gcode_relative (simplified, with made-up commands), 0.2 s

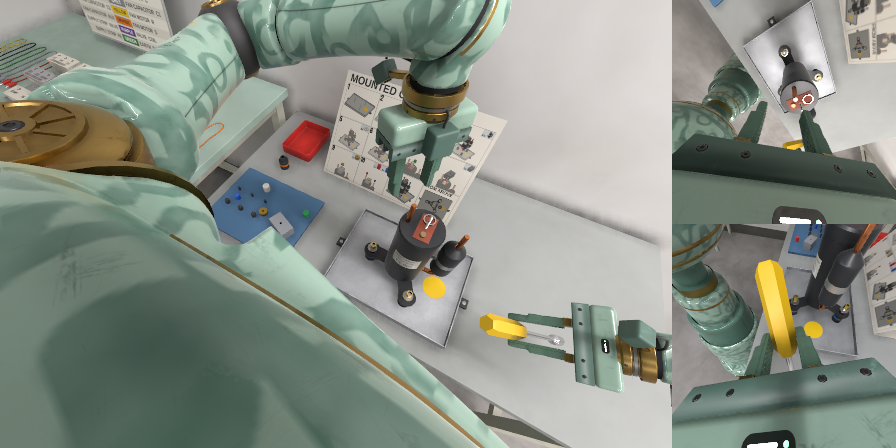R 366 -124 179, -30 74 -60, 82 52 24, 32. L 365 149 349, -4 -10 -99, 90 -44 1, 46. Base. Head 44 59. Camera 93 47 666, 37 36 -86, 69 -72 0

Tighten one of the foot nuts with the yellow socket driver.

T1 G91 G1 X-1.3 Y4.0 Z10.1 A5.1 B2.7 C-5.8 S0.3
T2 G91 G1 X-0.9 Y-45.0 Z9.0 A0.4 B0.0 C2.2 S46.1
